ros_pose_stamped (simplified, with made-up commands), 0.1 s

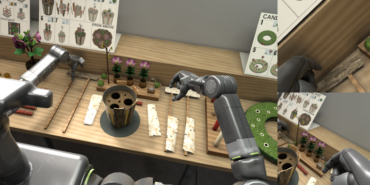R 437 -341 1177, 5 39 -92, 95 28 17, 26, tips 15 18 124, 15 76 125, 6 43 74, -10 40 66, -21 39 60. L 716 170 924, 0 0 -100, -100 9 0, 72, tips 15 12 123, 15 -106 124, 6 -43 74, -10 -41 66, -21 -39 60. Base. Camera -176 -280 1796, 68 8 -73, 17 -98 6
right_pose: {position: {x: 0.4369, y: -0.3406, z: 1.1772}, orientation: {x: -0.575, y: -0.793, z: -0.177, w: 0.099}}
right_gripper: {position: 0.0261}
right_thumb: {thumb_x: 0.0151, thumb_y: 0.0183, thumb_z: 0.1240}
right_index: {index_x: 0.0151, index_y: 0.0755, index_z: 0.1252}
right_middle: {middle_x: 0.0058, middle_y: 0.0433, middle_z: 0.0737}
right_ring: {ring_x: -0.0096, ring_y: 0.0404, ring_z: 0.0661}
right_little: {little_x: -0.0210, little_y: 0.0387, little_z: 0.0598}
left_pose: {position: {x: 0.7156, y: 0.1698, z: 0.9238}, orientation: {x: -0.676, y: 0.737, z: -0.001, w: 0.001}}
left_gripper: {position: 0.0716}
left_thumb: {thumb_x: 0.0150, thumb_y: 0.0122, thumb_z: 0.1230}
left_index: {index_x: 0.0154, index_y: -0.1056, index_z: 0.1238}
left_middle: {middle_x: 0.0062, middle_y: -0.0431, middle_z: 0.0739}
left_ring: {ring_x: -0.0096, ring_y: -0.0406, ring_z: 0.0658}
left_little: {little_x: -0.0211, little_y: -0.0388, little_z: 0.0598}
base: {forward: 0.0000, left: 0.0000, turn_left: 0.000}

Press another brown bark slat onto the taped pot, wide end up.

right_pose: {position: {x: 0.4372, y: -0.3401, z: 1.1766}, orientation: {x: -0.575, y: -0.793, z: -0.175, w: 0.099}}
right_gripper: {position: 0.0263}
right_thumb: {thumb_x: 0.0151, thumb_y: 0.0187, thumb_z: 0.1240}
right_index: {index_x: 0.0150, index_y: 0.0754, index_z: 0.1252}
right_middle: {middle_x: 0.0058, middle_y: 0.0434, middle_z: 0.0739}
right_ring: {ring_x: -0.0096, ring_y: 0.0405, ring_z: 0.0655}
right_little: {little_x: -0.0208, little_y: 0.0386, little_z: 0.0599}
left_pose: {position: {x: 0.7156, y: 0.1700, z: 0.9236}, orientation: {x: -0.676, y: 0.737, z: -0.001, w: 0.001}}
left_thumb: {thumb_x: 0.0148, thumb_y: 0.0122, thumb_z: 0.1231}
left_index: {index_x: 0.0155, index_y: -0.1057, index_z: 0.1236}
left_middle: {middle_x: 0.0062, middle_y: -0.0433, middle_z: 0.0735}
left_ring: {ring_x: -0.0096, ring_y: -0.0407, ring_z: 0.0654}
left_little: {little_x: -0.0209, little_y: -0.0387, little_z: 0.0598}
base: {forward: 0.0000, left: -0.0001, turn_left: 0.000}
